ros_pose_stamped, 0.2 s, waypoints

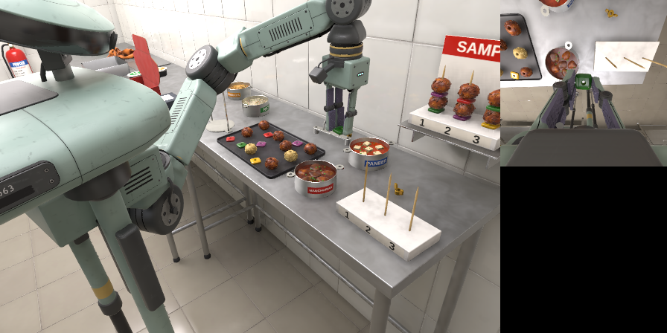R 590 -256 208, 0 1 -100, -32 -95 -1, 27. Base. Camera -48 -569 536, 62 59 -52, 64 -76 -10
pose: {position: {x: 0.5904, y: -0.2559, z: 0.2076}, orientation: {x: -0.987, y: 0.163, z: 0.003, w: 0.005}}
gripper: {position: 0.0272}
base: {forward: 0.0000, left: 0.0000, turn_left: 0.000}

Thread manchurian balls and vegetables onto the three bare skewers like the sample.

pose: {position: {x: 0.5783, y: -0.3061, z: 0.2018}, orientation: {x: -0.987, y: 0.159, z: 0.000, w: 0.000}}
gripper: {position: 0.0245}
base: {forward: 0.0000, left: -0.0005, turn_left: 0.000}
